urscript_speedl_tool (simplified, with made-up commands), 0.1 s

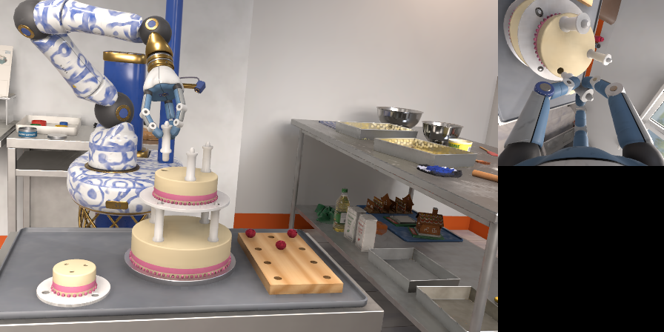R -155 185 1124, 26 82 -51, -11 -49 -86, 13, tips 0 -11 146, 8 5 147, -21 11 147. Base. Camera 480, 2 21 98, 100 -9 0

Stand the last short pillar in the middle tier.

speedl(in_tool([-0.006, -0.004, 0.010, 0.00, 0.00, 0.00]), a=5)
rq_move(255)
set_thumb([0.000, 0.000, 0.000])
set_index([0.000, 0.000, 0.000])
set_middle([0.000, 0.000, 0.000])
set_base([0.000, 0.000, 0.00])
